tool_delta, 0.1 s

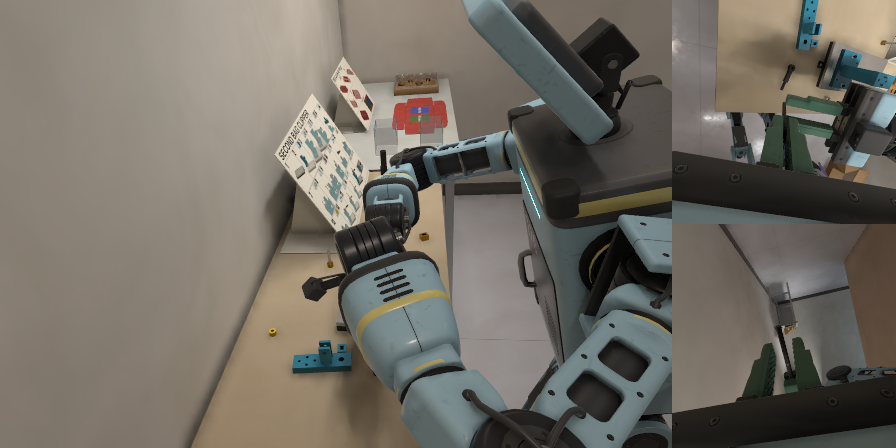R 15 582 627, -13 42 -90, 99 0 -15, 21. L 11 538 595, 4 91 41, 14 -41 90, 5. Base. Camera 851, -6 52 86, 99 11 0

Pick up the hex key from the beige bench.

R501500494500500500500 L500500500500500500496 B500500500
